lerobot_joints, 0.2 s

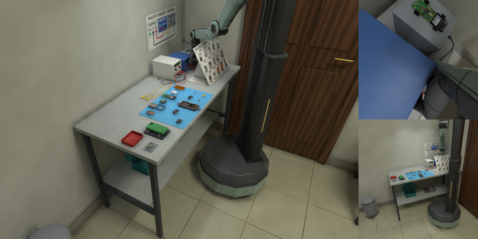R joints 74 29 46 1 -79 59, 271 -494 836, 41 50 -76, -55 -54 -64, 0, tips 22 43 128, 25 68 132, 8 54 76, -13 52 67. Torso joints 837. Base. Camera 706 1368 1668, -14 -80 -59, -98 18 -1
{"j1.pos": 74.2, "j2.pos": 29.0, "j3.pos": 46.1, "j4.pos": 1.1, "j5.pos": -79.2, "j6.pos": 58.6, "grip.pos": 0, "thumb_x.pos": 21.8, "thumb_y.pos": 43.4, "thumb_z.pos": 128.4, "index_x.pos": 24.6, "index_y.pos": 68.1, "index_z.pos": 131.9, "middle_x.pos": 8.4, "middle_y.pos": 53.7, "middle_z.pos": 75.7, "ring_x.pos": -13.3, "ring_y.pos": 51.6, "ring_z.pos": 67.1, "t1.pos": 837.4, "forward.pos": 0.0, "left.pos": 0.0, "turn_left.pos": 0.0}

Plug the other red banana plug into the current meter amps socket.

{"j1.pos": 74.2, "j2.pos": 28.8, "j3.pos": 46.6, "j4.pos": 1.1, "j5.pos": -79.4, "j6.pos": 58.5, "grip.pos": 0, "thumb_x.pos": 21.7, "thumb_y.pos": 42.6, "thumb_z.pos": 128.3, "index_x.pos": 24.9, "index_y.pos": 68.6, "index_z.pos": 131.1, "middle_x.pos": 8.4, "middle_y.pos": 53.4, "middle_z.pos": 75.7, "ring_x.pos": -13.3, "ring_y.pos": 51.6, "ring_z.pos": 67.0, "t1.pos": 837.3, "forward.pos": 0.1, "left.pos": 0.0, "turn_left.pos": 0.0}
